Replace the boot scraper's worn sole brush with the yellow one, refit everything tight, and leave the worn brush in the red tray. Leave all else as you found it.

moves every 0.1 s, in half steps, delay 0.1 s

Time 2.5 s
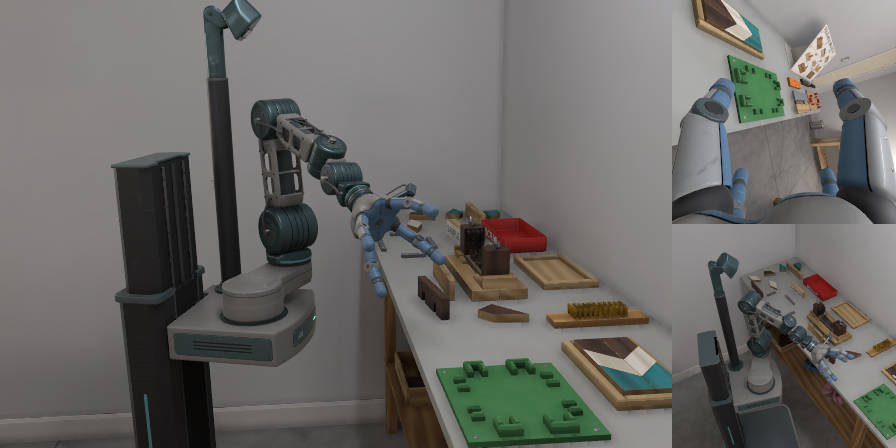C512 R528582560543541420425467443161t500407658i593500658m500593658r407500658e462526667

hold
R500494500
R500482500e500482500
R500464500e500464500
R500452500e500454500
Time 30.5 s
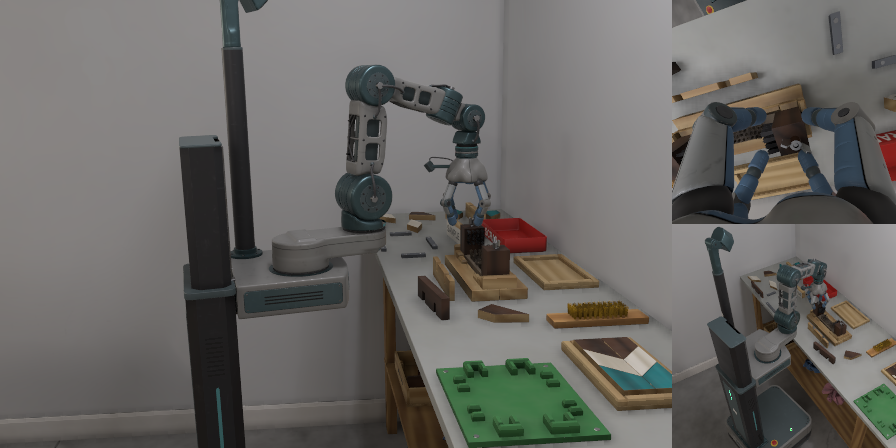C512 R580597698500600500585500553071t500456658i544500658m500545658r456500658e517508670

R453498489
R461498471
R479500457m500496499
R497500452m500494499
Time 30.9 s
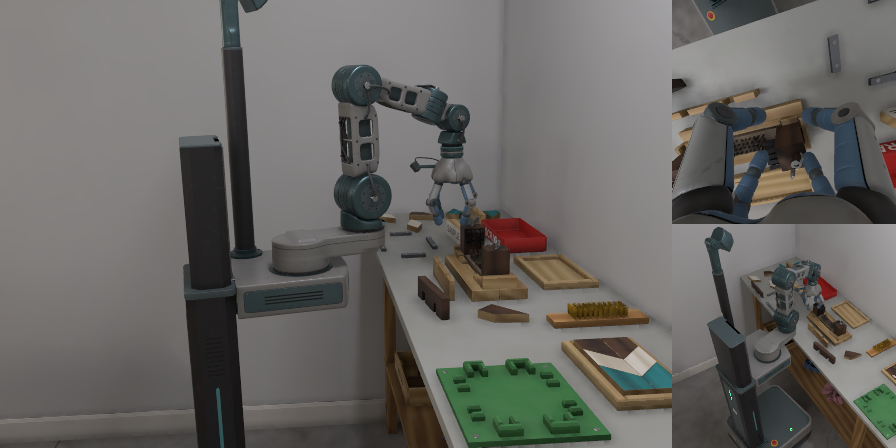C512 R571597696500600500584500554077t500455658i544500658m500551659r456500658e509508666

R519500456m500493499
R536500465m500493499
R547500486m500496499
R549500506
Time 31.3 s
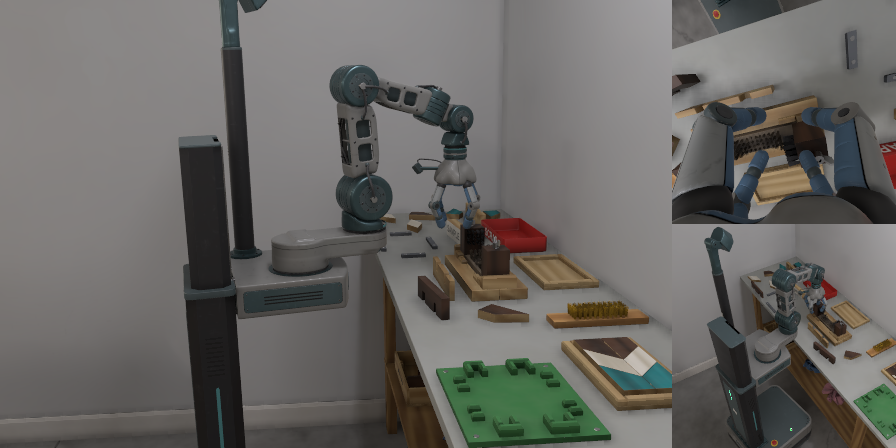C512 R576597687500600500584500554069t500455658i544500658m500543657r456500658e513508665

R538500527m500501500
R524500539m500502500
R502500545
R488500541
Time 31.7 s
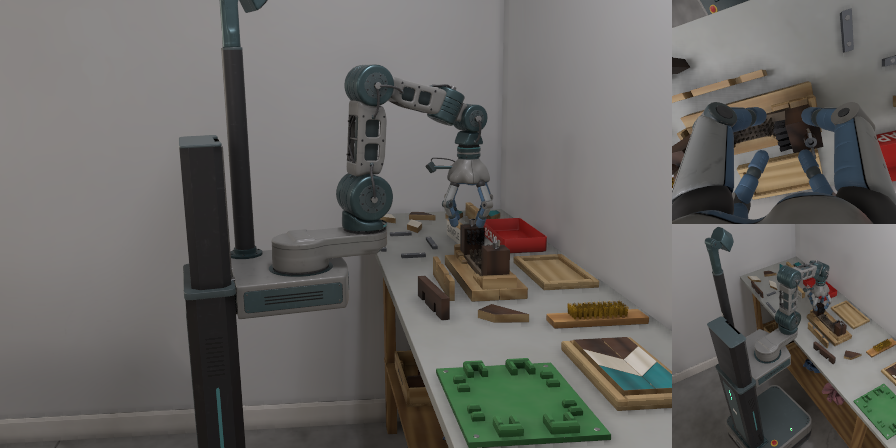C512 R583597693499600500584501554069t500456658i544500658m500543657r456500658e519509669

R497504529
R518508516
R528512510
R527512508
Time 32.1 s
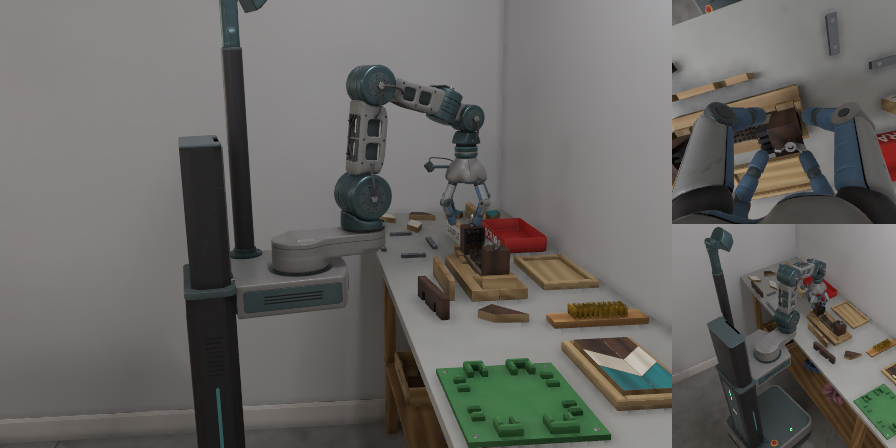C512 R584598699500600500584501554070t500456658i544500658m500544657r456500658e522509672

R516506505
R508502502
hold
hold
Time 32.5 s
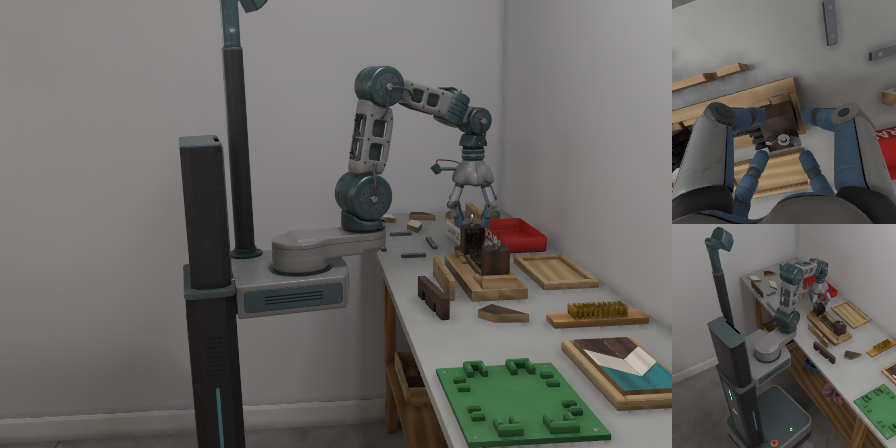C512 R587599700500600500584500554070t500455658i544500658m500544657r456500658e525510673

Rt500505500i495500500m500496500r505500500
hold
Rt500505500i495500500m500496500r505500500
Rt500505500i495500500m500496501r505500500
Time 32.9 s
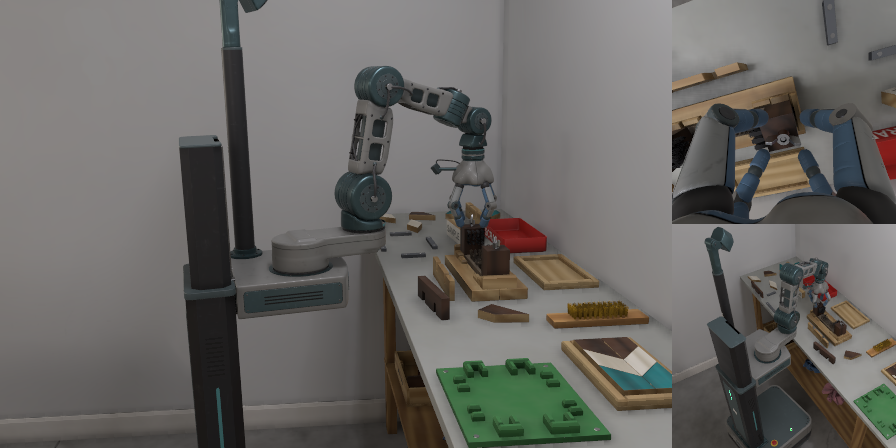C512 R587599700500600500584500554062t500460658i540500658m500541657r460500658e525509673

Rt500505500i495500500m500496501r505500500
Rt500505500i495500500m500496500r505500500
Rt500505500i495500500m500494500r505500500
Rt500505500i495500500m500494500r505500500
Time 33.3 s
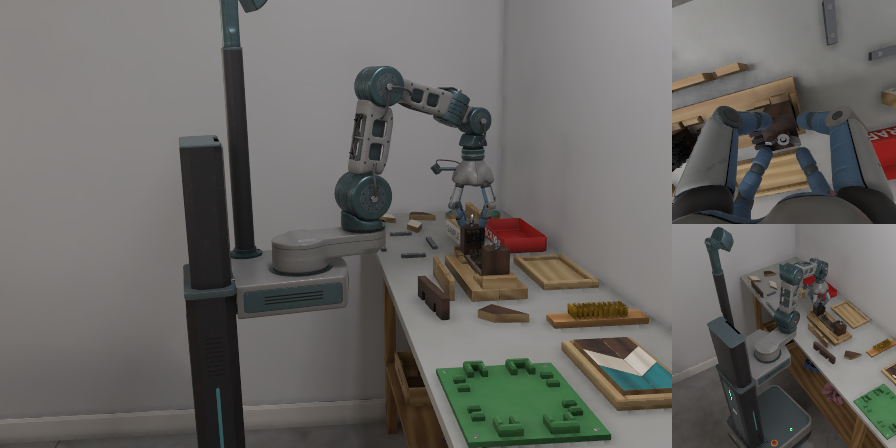C512 R587599700500600500584500554052t500466658i535500658m500537658r465500658e525509673

Rt500505500i495500500m500495500r505500500
Rt500505500i495500500m500495500r505500500
Rt500505500i495500500m500494500r505500500
Rt500505500i495500500r505500500
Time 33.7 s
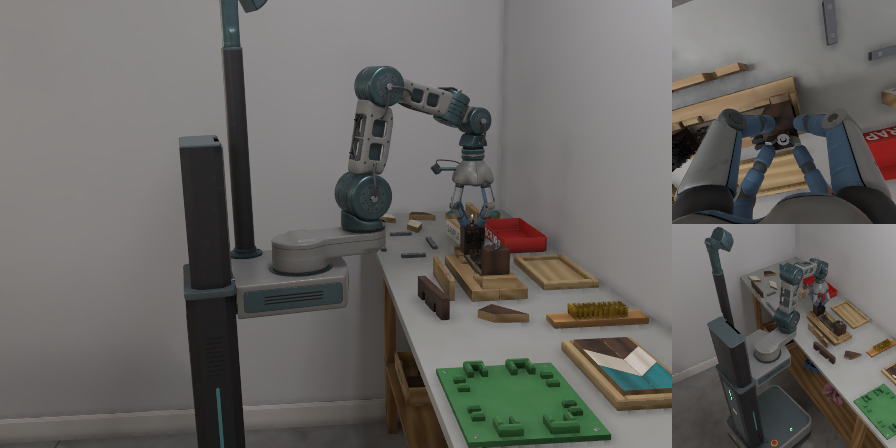C512 R587599700500600500584500554039t500472658i529500658m500530658r471500658e525509673

Rt500505500i495500500m500495500r505500500
Rt500505500i495500500m500494500r505500500
Rt500505500i495500500m500494500r505500500
Rt500505500i495500500m500494500r505500500
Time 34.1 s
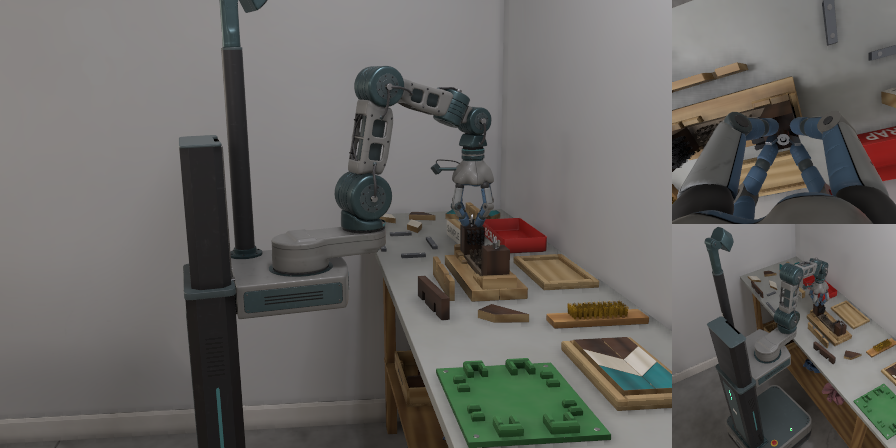C512 R587599700500600500584500554025t500479658i523500658m500523658r477500658e525509673

Rt500505500i495500500m500494500r505500500
Rt500505500i495500500m500494500r505500500
Rt500506500i495500500m500494500r505500500
Rt500501500i495500500m500494500r505500500
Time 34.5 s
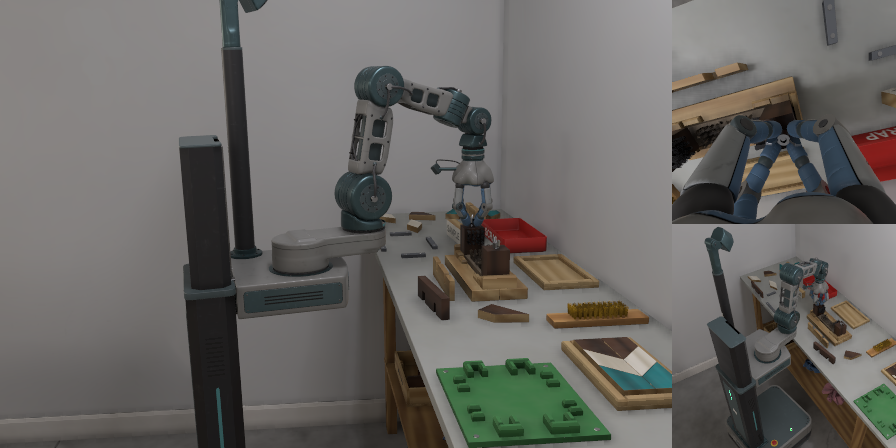C512 R587599700500600500584500554015t500483658i518500658m500517658r482500658e524509673

R500500500i495500500m500494500r505500500
Rt500504498i498500499m500497498r502500499
Rt500508497i494500497m500493496r506500497
Rt500511495i489500493m500489493r511500493
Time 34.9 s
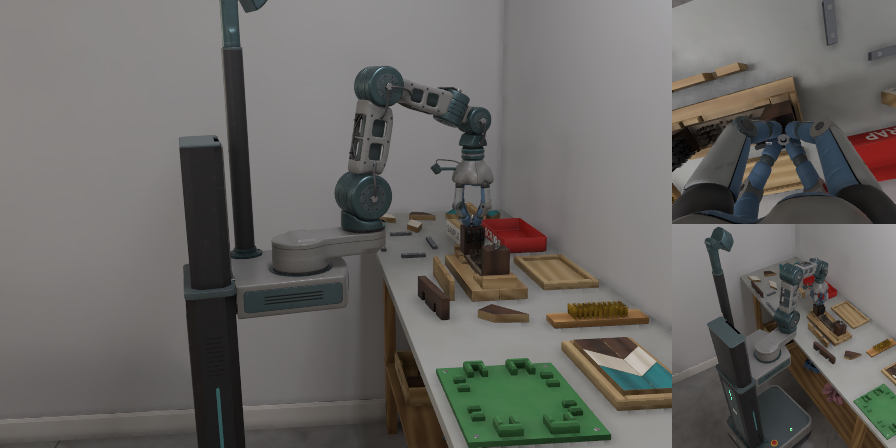C512 R587599700500600500584500554013t500484658i516500658m500516658r483500658e524509673

Ri488500493m500486493r513500493
hold
R500498500m500487493
R500490500
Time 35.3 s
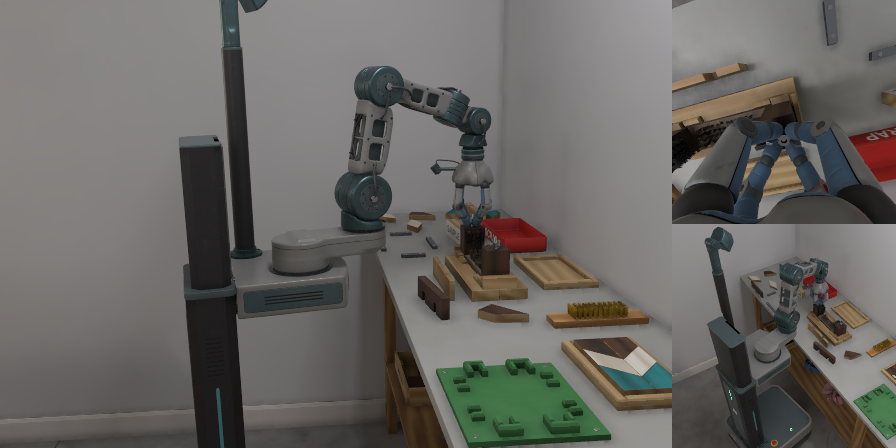C512 R586599699500600500584500554012t500485658i515500657m500515658r484500657e524509673

R500482500
R500472500
R500466500
R500472500
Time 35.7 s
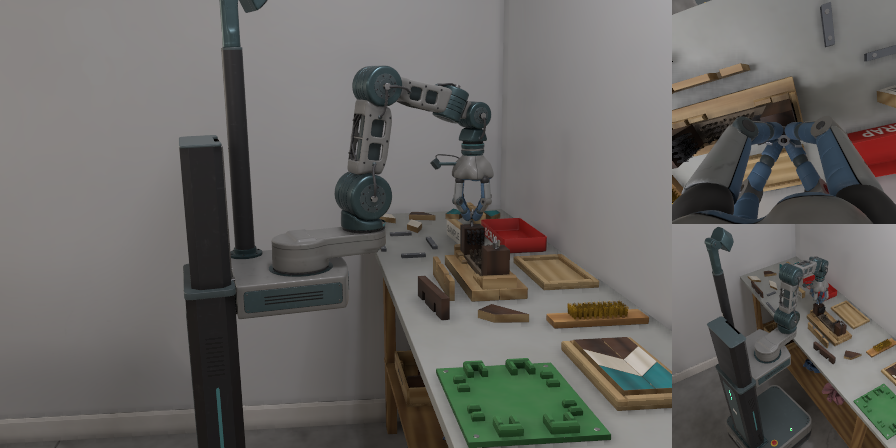C512 R586593700500600500584500554012t500485658i515500657m500515658r484500657e523509672

R500484500
hold
R500498500
hold
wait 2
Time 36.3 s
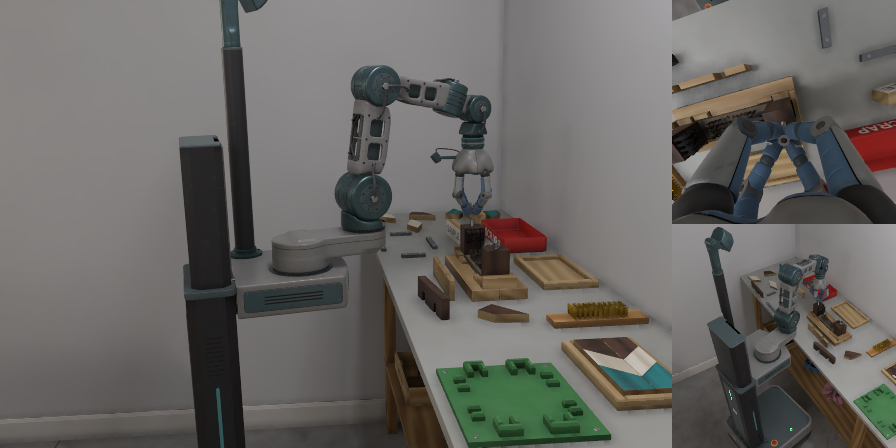C512 R586592700500600500584500554012t500485658i515500657m500515658r484500657e522509672

R481500506500496500500
R457498512500492500500
R421496522500484500500
R394496528500478500500
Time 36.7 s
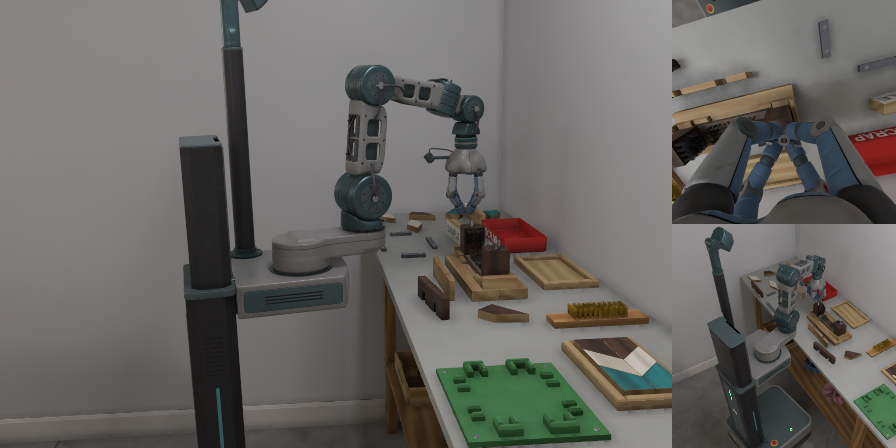C512 R578591702500600500581500559012t500485658i515500657m500515658r484500657e515508670

R380502531500476500500
R384514529500476500500
R404550525499480503500
R433586518499486503500
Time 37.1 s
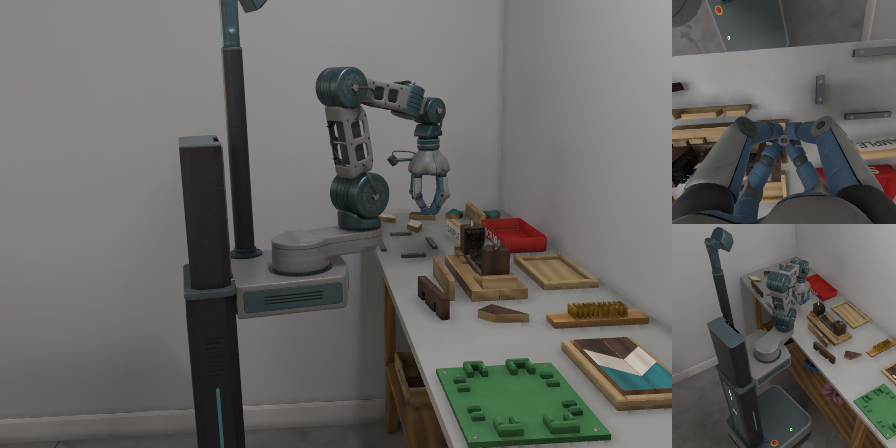C512 R554596708501600500570499571012t500485658i515500657m500515658r484500657e500510665

R465610510499492503500
R487616505
R498604501e565492535
R502584499e576498518
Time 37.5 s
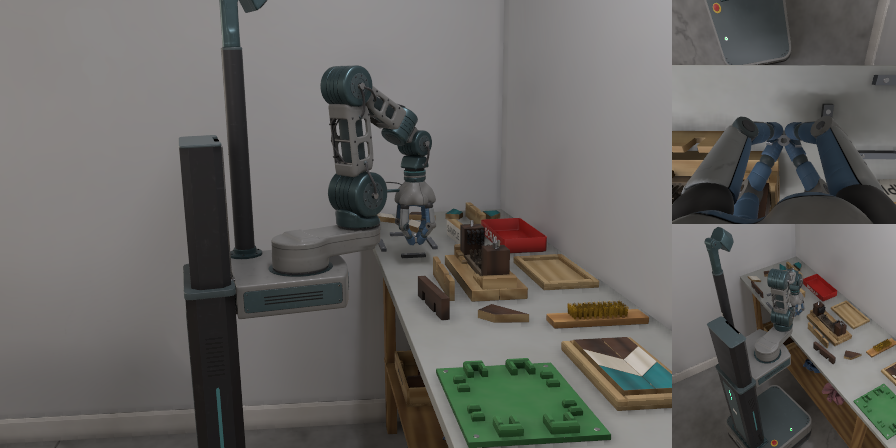C512 R550619710500600499567501574012t500485658i515500657m500515658r484500657e509508672

R503560496e562502510
R501540497e541502509
R498522501e522502504
R500510500
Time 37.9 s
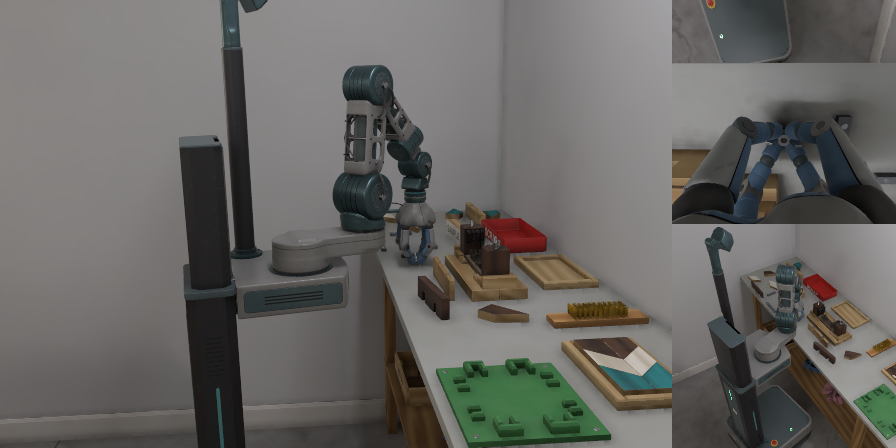C512 R549629710500600499567500574012t500485658i515500657m500515657r484500657e519509674

R502504499
hold
hold
R502502499t500505498i494500497m500492496r507500497
Rt500501500i499500500m500499500r501500500
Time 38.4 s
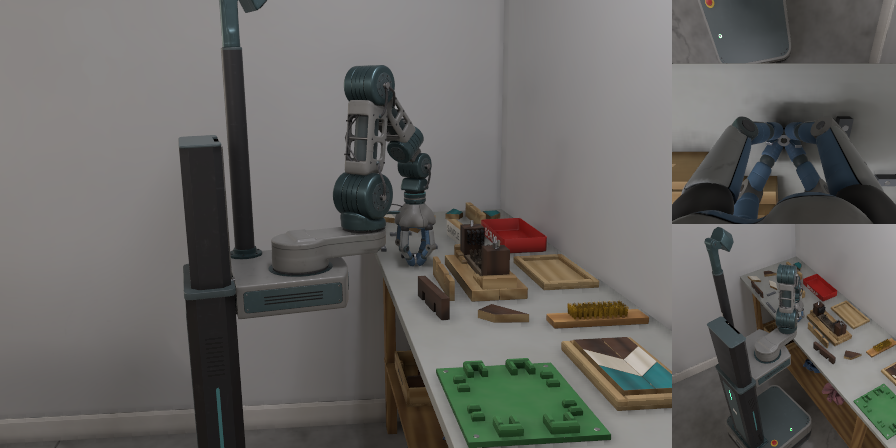C512 R549629710500600500567500574012t500485658i515500657m500515657r484500657e519509674

R502500499t500498500i502500500m500502500r498500500e507500492
R502496499t500496500i504500500m500504500r496500500e507500487
R502480499t500491499i508500499m500508499r492500499e498498476
R501458502t500479499i520500500m500520499r480500499e487496459
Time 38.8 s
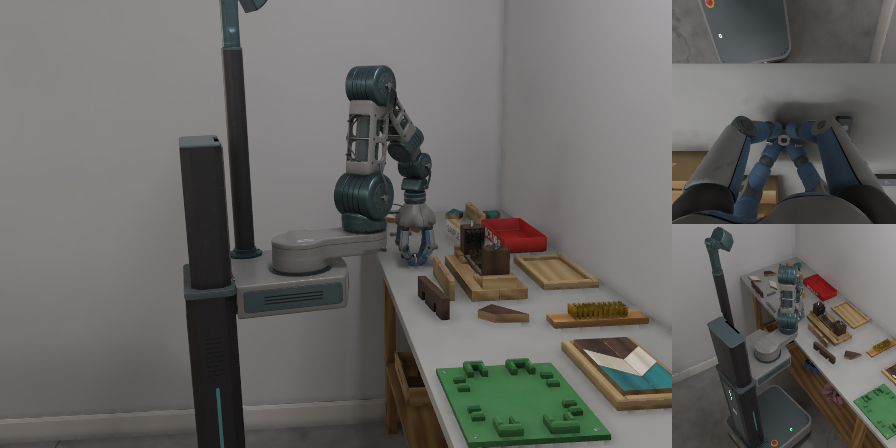C512 R550628709500600499567501574018t500482658i518500657m500518658r482500658e519509671

R500426500t500473500i530500500m500529500r471500500e476496438
R502400499t500475500i527500500m500528500r473500500e466496430
R502386499t500484500i518500500
R510384497500506500500m500509500
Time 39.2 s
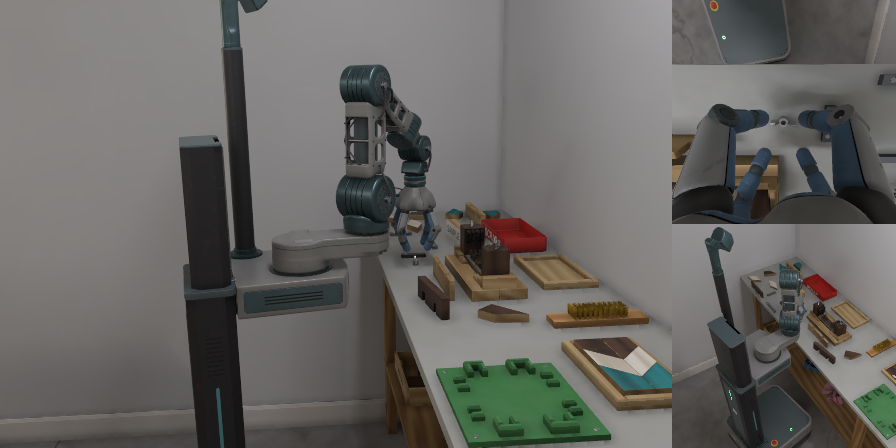C512 R550611710500600500567500574074t500454658i546500657m500546658r454500658e513508658

R534398488500522500500
R564418475499538503500
R591454466499554503500
R606484461498564501500
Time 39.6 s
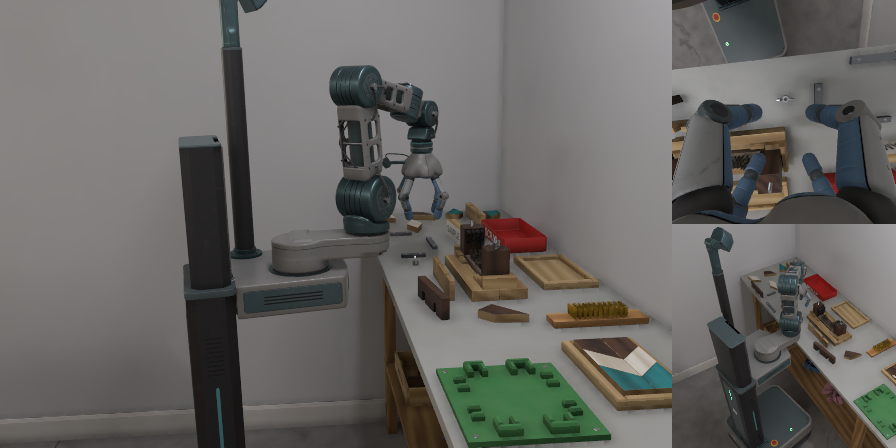C512 R559591706500600501580500560084t500449657i551500657m500551658r449500657e512508656

R608502460499564498500
R600508462499560498500
R580508468500550500500
R560506476500538500500
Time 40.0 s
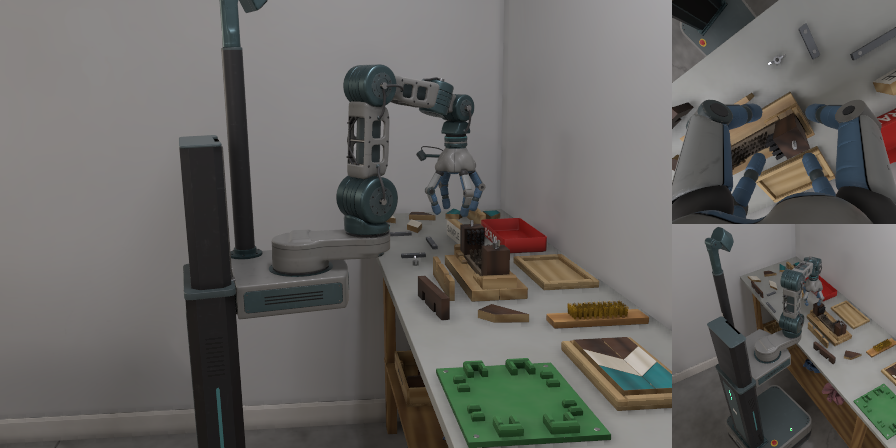C512 R580591698499600500598501519084t500449657i551500657m500551658r449500657e522509661

R535504485499522498500
R517502493499510498500
R506500499
hold
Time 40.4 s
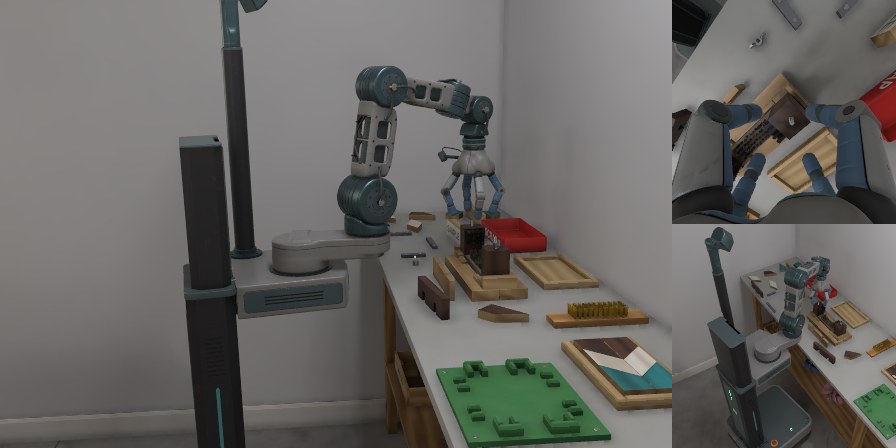C512 R586592696499600500600501505084t500449657i551500657m500551658r449500657e525509662

hold
hold
R502512499
R504526498500502500500
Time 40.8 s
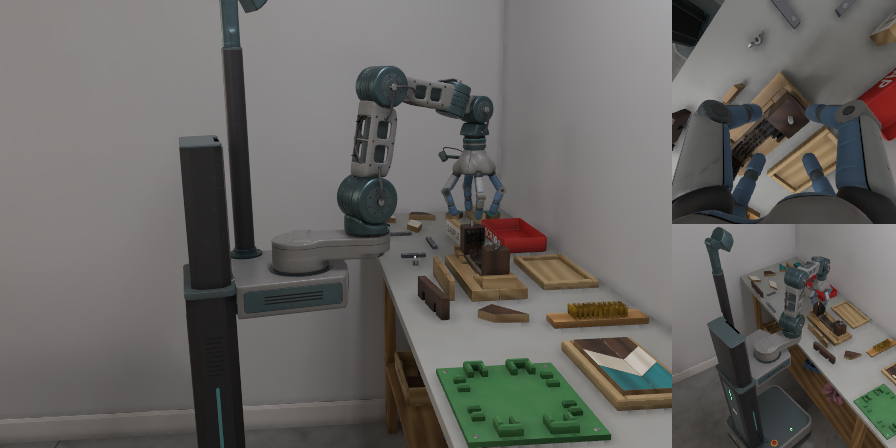C512 R587593696500600500600500505084t500449657i551500657m500551658r449500657e526510662

R504540498
R502548499
R499548498
R500540500
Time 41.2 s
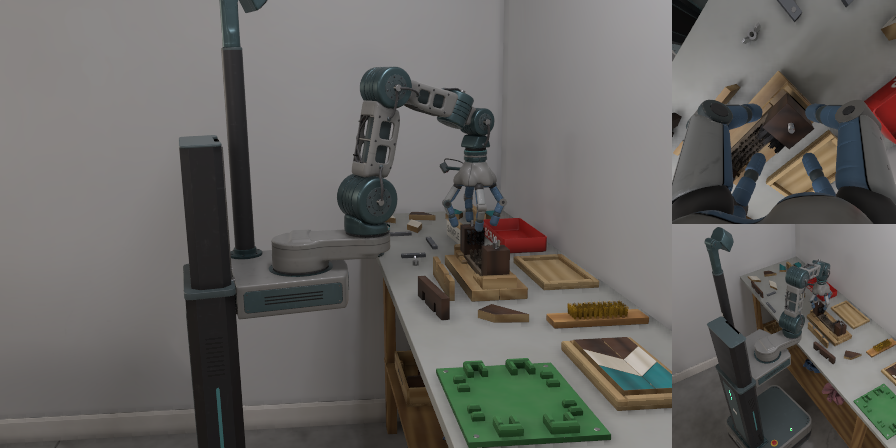C512 R587603695499600500600501504084t500449657i551500657m500551658r449500657e529510664

R500526500
R500514500
hold
hold
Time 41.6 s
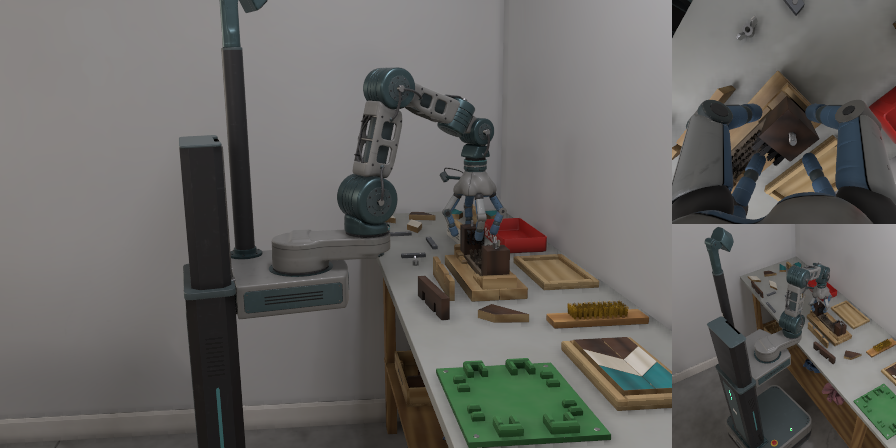C512 R587606695499600500600501504084t500449657i551500657m500551658r449500657e530511664

R500500500
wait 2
Rt500505500i495500500m500495500r505500500
hold
Rt500505500i495500500m500495500
Rt500505500i495500500m500495500r505500500
Rt500505500i495500500m500494500r505500500
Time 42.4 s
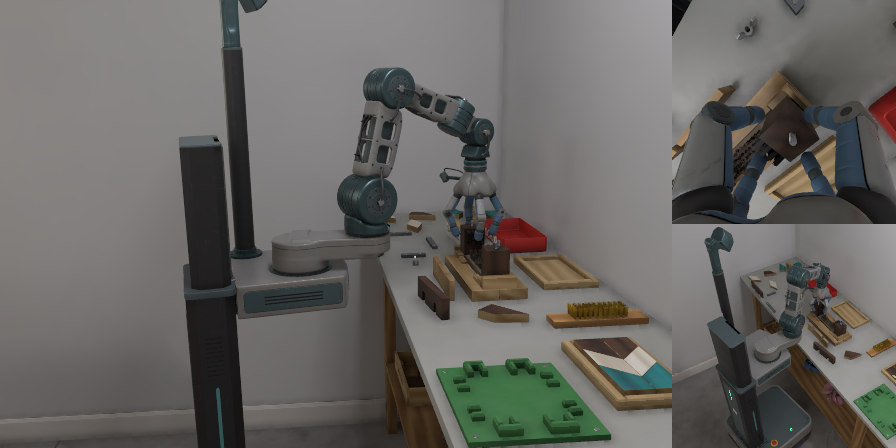C512 R587606695499600500600501504074t500454657i547500657m500547658r453500657e530511664

Rt500505500i495500500r505500500
Rt500505500i499500500m500494500r501500500
Rt500505500m500494500r499500500
Rt500505500m500494500
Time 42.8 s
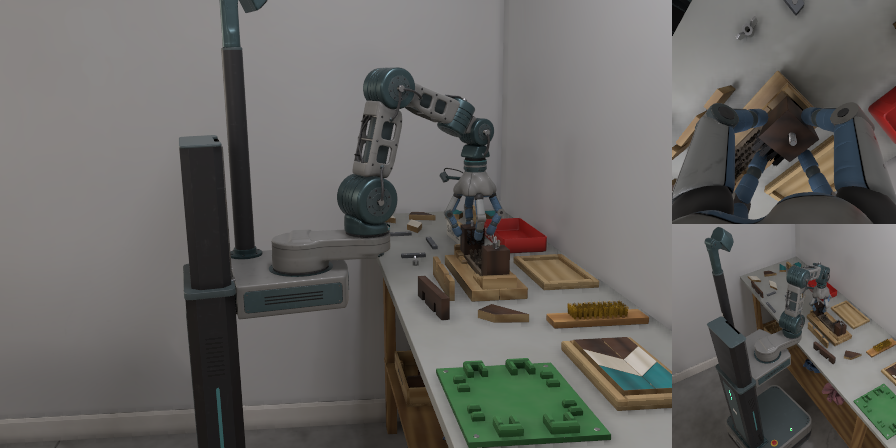C512 R587606695499600500600501504062t500460657i544500658m500541658r456500658e530511664

Rt500505500m500494500
Rt500501500m500494500
Rt500499500m500494500
Rt500501500i498500500m500499500r501500500
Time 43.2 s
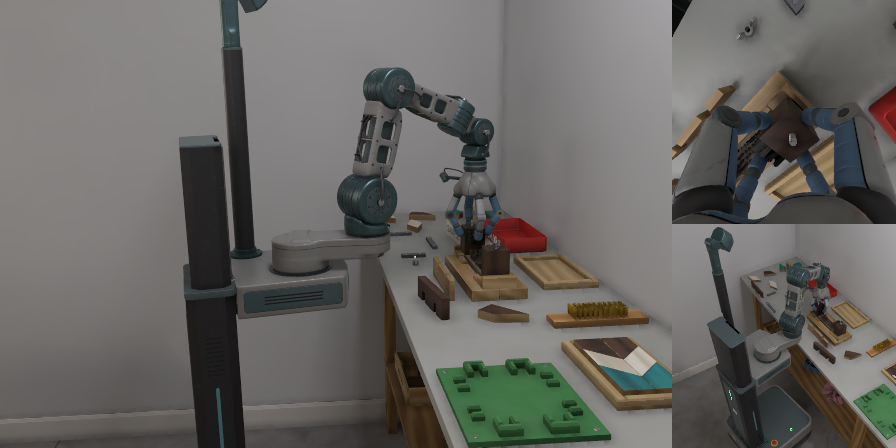C512 R587606695499600500600501504052t500463658i544500658m500534658r455500658e530511664

Rt500506498i492500498m500494497r507500498
Rt500511497i486500497m500489496r514500497
Rt500512496i483500495m500485494r517500496
R500494500
R500482500r515500496
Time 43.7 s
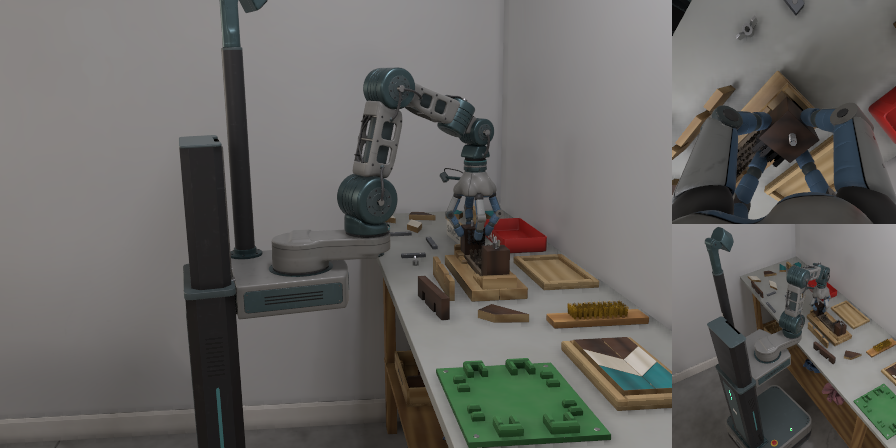C512 R587606695499600500600501504049t500465657i542500657m500533657r457500657e530511664

R500462500
R500442500i485499496
R499428498
R500424500
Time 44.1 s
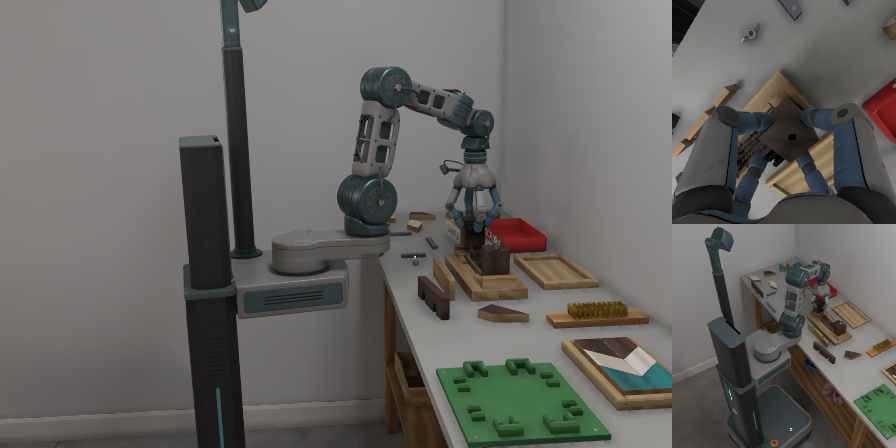C512 R587597695500600500600500504049t500465657i542500657m500533657r457500657e526510663

R500432500500500500500
R500444500
R500460500
R500478500
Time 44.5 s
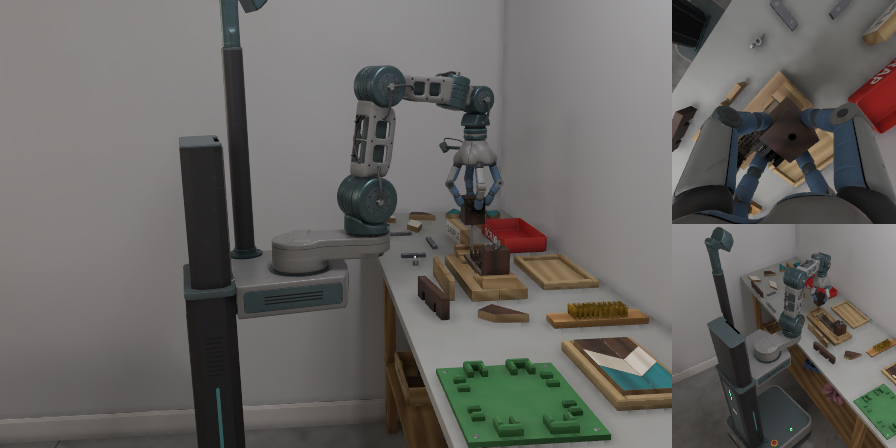C512 R587583695500600500600500504049t500465657i542500657m500533657r457500657e524509662

R500492500
hold
hold
R502498520i485499496r515499496
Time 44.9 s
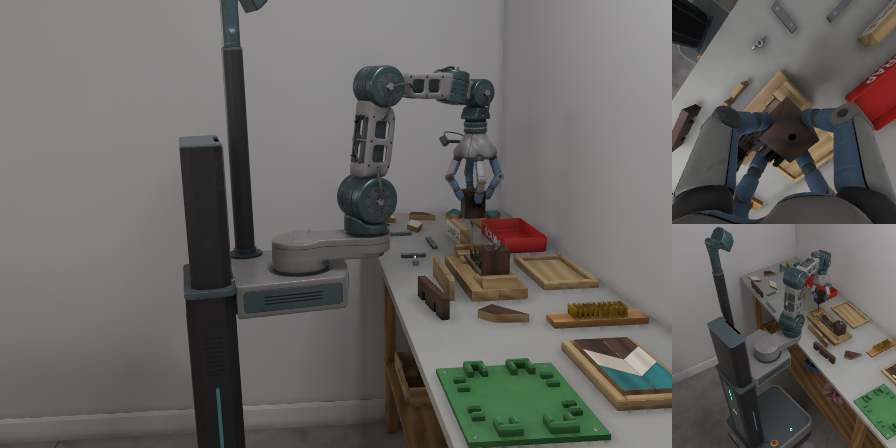C512 R587581695500600500600500504049t500465657i542500657m500533657r457500657e524509662

R502498545i485499496r515499496
R504498578i485499496r515499496
R503498603i485499496r515499496
R504502616i485499496r515499496
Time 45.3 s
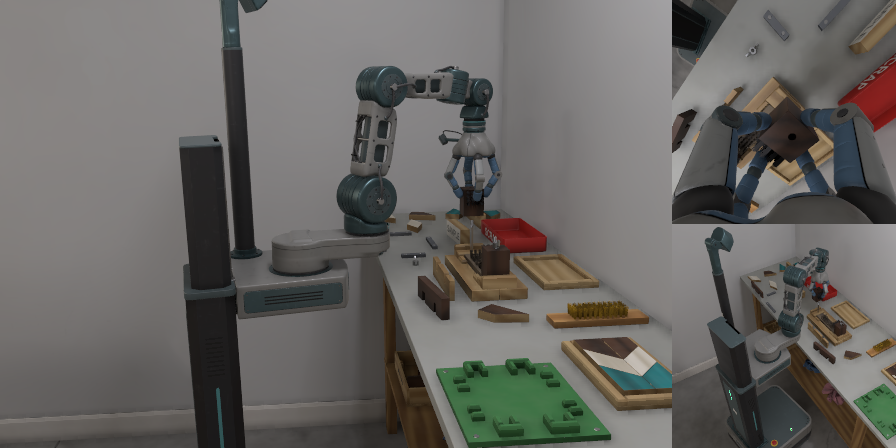C512 R588581707500600500600500504049t500465657i542500657m500533657r457500657e528510671

R502516617500502500500i485498496r515499496
R502550592i485498496r515499496
R503586560i485498496r515499496
R501608527i485498496r515499496
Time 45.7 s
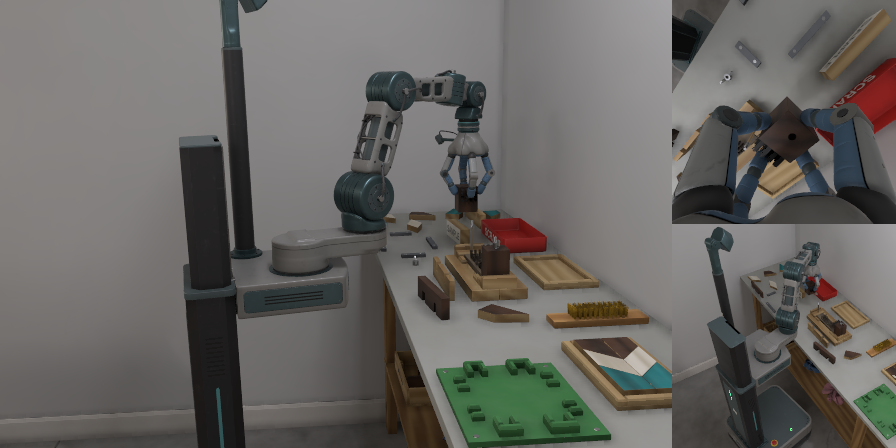C512 R588588729499600499600501503049t500465657i542500657m500533657r457500657e534514685

R499614507i485498496r515499496
R499602498i485498496r515498496
R500580496i485498496r515498496
R500554496i485498496r515498496
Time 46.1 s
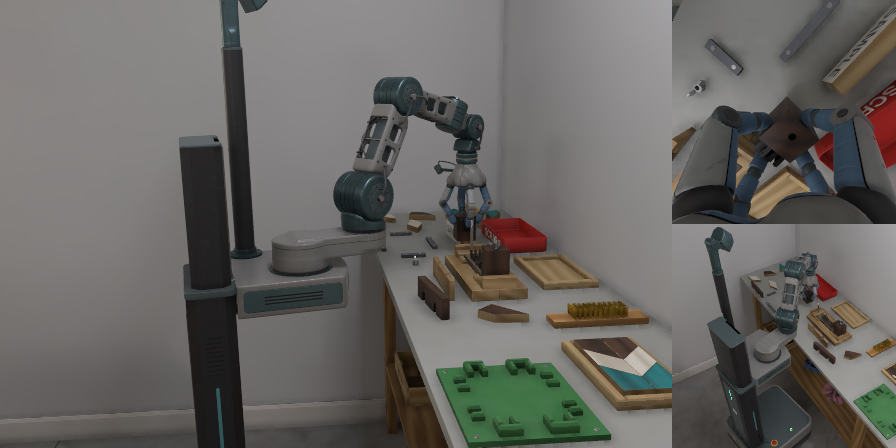C512 R588612731499600499600501503049t500465657i542500657m500533657r457500657e539518688

R500534496i485498496r515498496
R499518498i485498496r515498496
R500508500i485498496r515498496
Ri485498496r515498496
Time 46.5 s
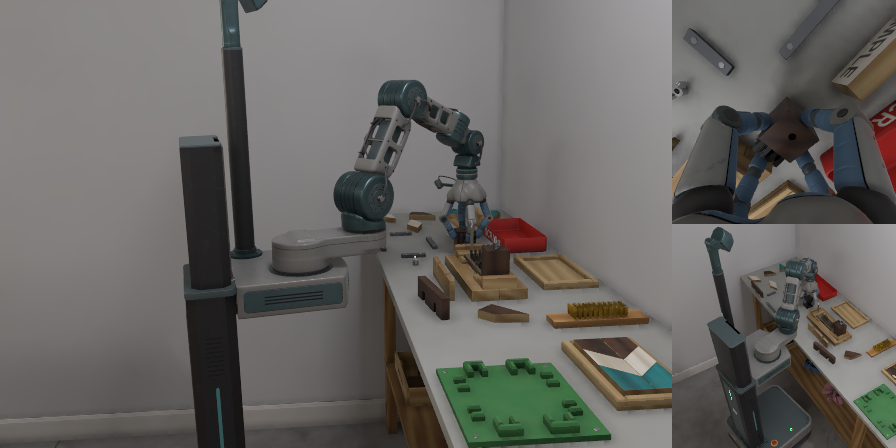C512 R588617731500600500600500503049t500465657i542500657m500533657r457500657e540519689

Ri485498496r515498496
Ri485498496r515498496
Ri485498496r515498496
Rt500510497i485498496r515498496
Rt500505498i492499498m500493497r508499498
Rt500500499i499500500m500501500r499500500
R499498498t500498500i502500500m500502500r498500500
Rt500496500i504500500m500504500r496500500
R500484500t500487501i510500500m500515500r490500500
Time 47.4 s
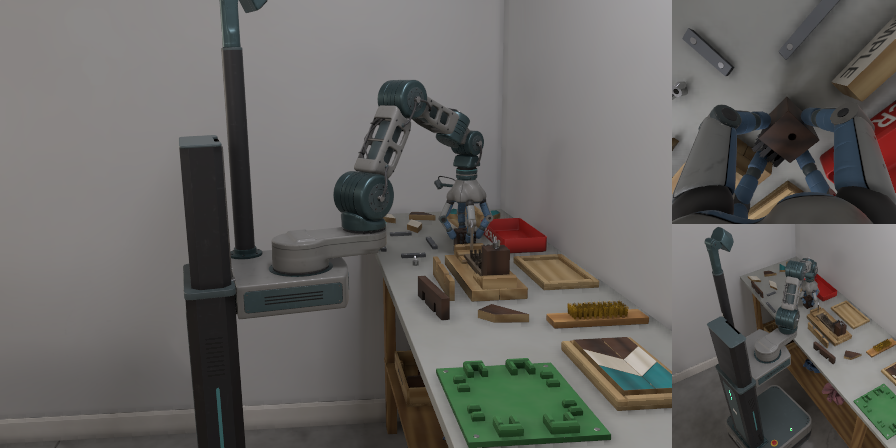C512 R588617731500600500600500503054t500463657i545500657m500535657r455500657e540518689

R500464500t500478500i519500500m500523500r482500500e495494487
R502434499t500483500i514500500m500520500r487500500
R501400497500498500500i506500500m500512500r495500500
R500388479500490500500t500498500r501500500
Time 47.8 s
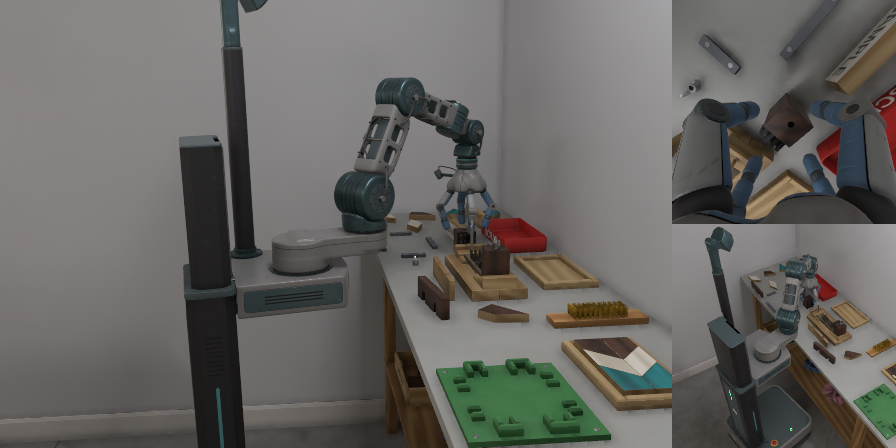C512 R589604730500600500600500504094t500443657i559500658m500556657r440500657e537516685

R499400444500478500500i498500500
R501432406498468501500
R501468381498458501500
R499492373500452500500
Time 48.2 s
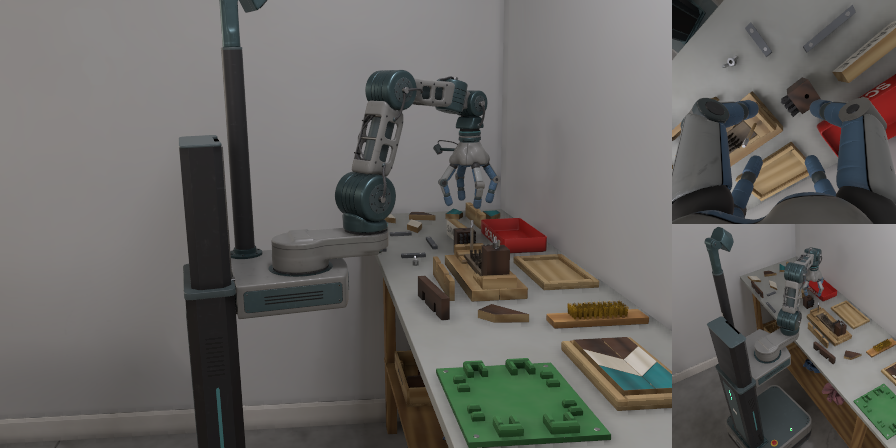C512 R588589713500600500597500526096t500443657i558500658m500557658r442500657e530511672

R499498368501450502500
R500500366498452501500
R499500368498452501500
R499512380498456501500
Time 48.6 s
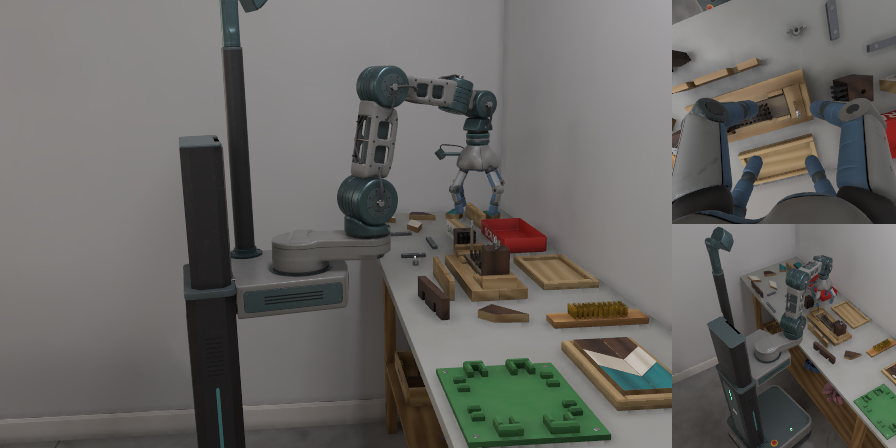C512 R588589682500600500579500561096t500443657i558500658m500557658r442500657e524509655

R499534398498462501500
R501552431498474501500
R501554468500486500500
R500542491
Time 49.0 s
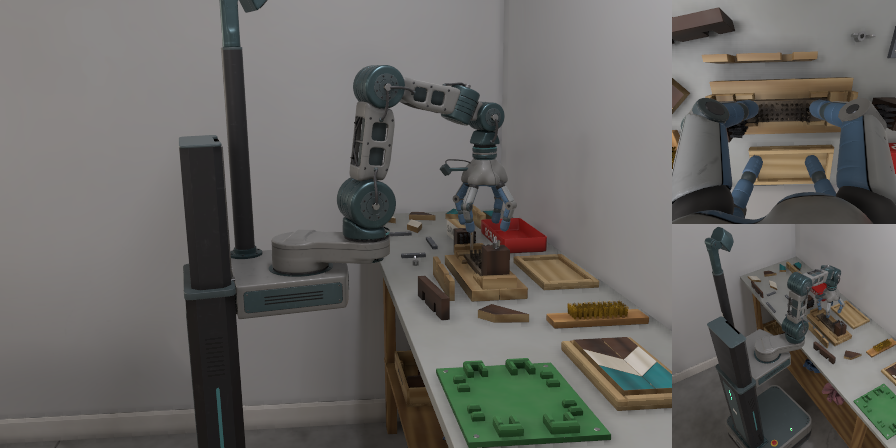C512 R588598670500600500568500573096t500443657i558500658m500557658r442500657e524509648

R500524500
R500510500
hold
hold
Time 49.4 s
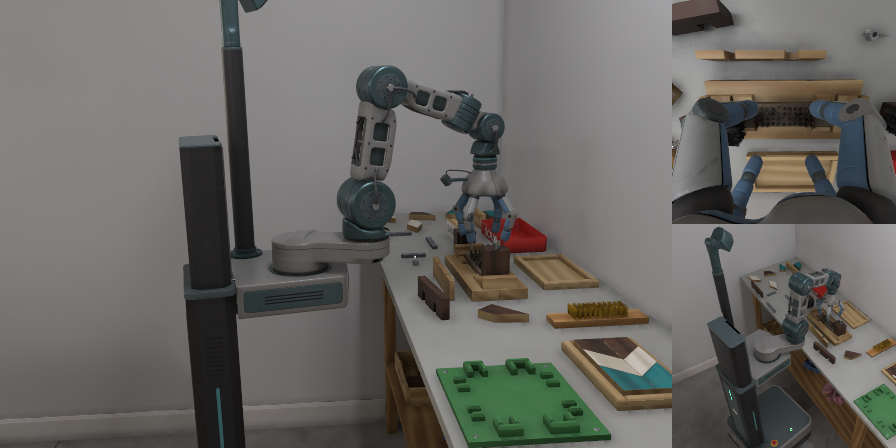C512 R588601670500600500568500574096t500443657i558500658m500557658r442500657e524509648

hold
R498518501
R498540501
R498562501
R500574500
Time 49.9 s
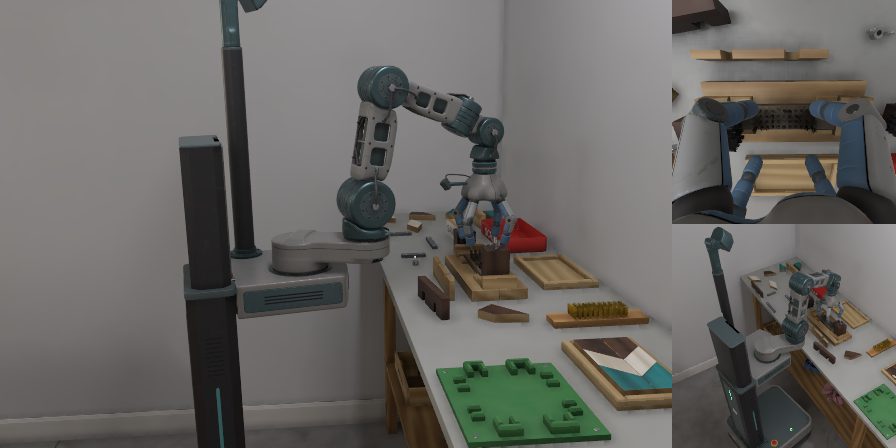C512 R588606670500600500568500574096t500443657i558500658m500557658r442500657e527510649

R500570500
R500558500
R498536501
R497520499
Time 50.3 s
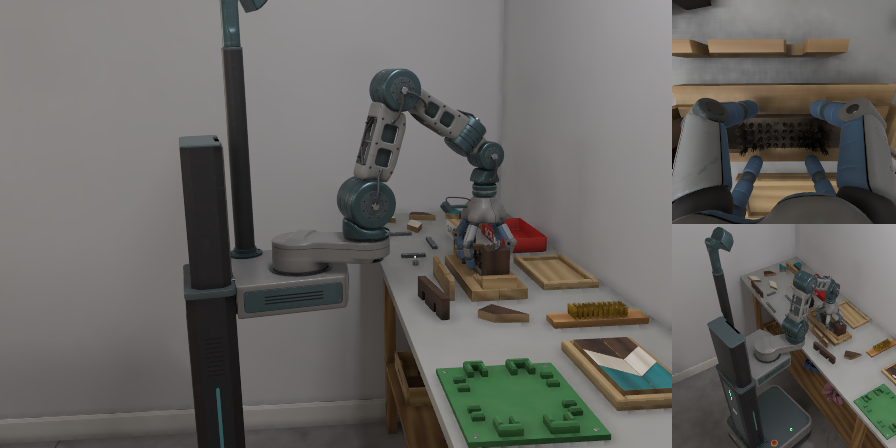C512 R588621670499600500568500574096t500443657i558500658m500557658r442500657e534512652

R500506500
hold
hold
R500500500
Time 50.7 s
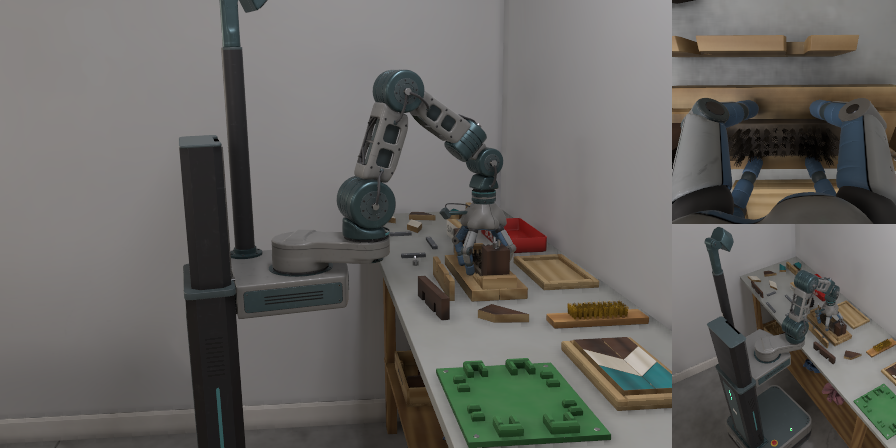C512 R588622670500600500568500574095t500443657i557500658m500557658r443500657e534512652

hold
Rt500505500i495500500m500495500r505500500
hold
Rt500505500i495500500m500495500r505500500
Rt500505500i495500500m500495500r505500500
Rt500505500i495500500m500495500r505500500
Rt500505500i495500500m500495500r505500500
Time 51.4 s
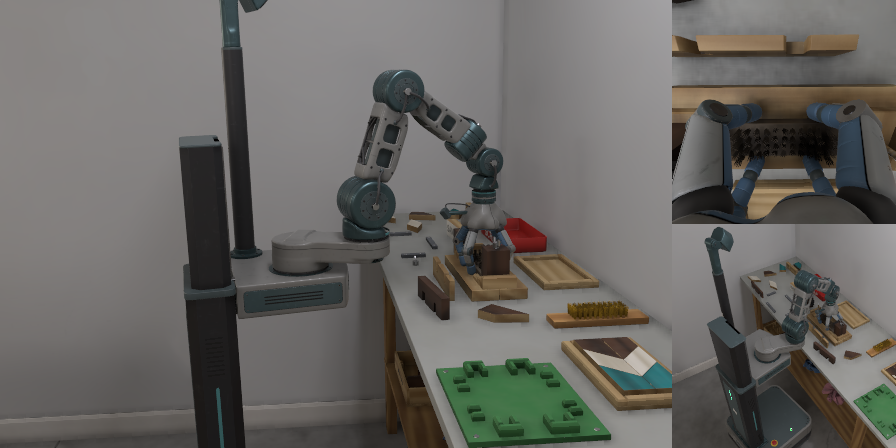C512 R588622670500600500568500574080t500451657i551500658m500550658r449500658e534512652

Rt500505500i495500500m500495500r505500500
Rt500505500i495500500m500495500r505500500
Rt500505500i495500500m500495500r505500500
Rt500499500i499500500m500499500r501500500
Rt500504499i493500498m500492498r507500498
Rt500509497i485500496m500485496r515500496
Rt500514496i480500494m500479494r520500495
Ri481500495
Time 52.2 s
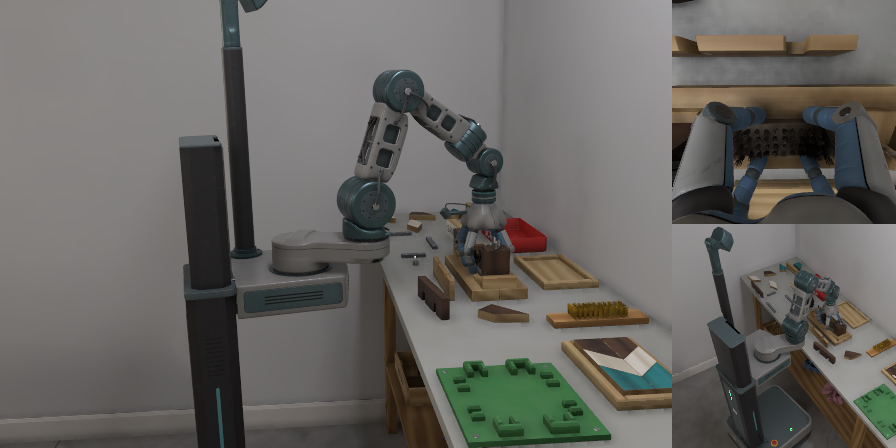C512 R588622670500600500568500574071t500456657i545500657m500545657r454500657e534512652

R499498498
R499496498503500501500
R501494497507500501500i483500496
R501492497509500500500
